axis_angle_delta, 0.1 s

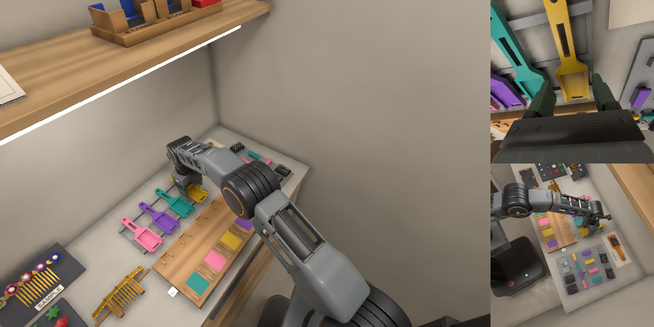R 630 -236 48, 1 0 -100, -14 -99 0, 62. Base. Camera 210 162 759, 30 -61 -73, -89 -45 1

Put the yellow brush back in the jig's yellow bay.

position: 0.0 -0.1 -0.8
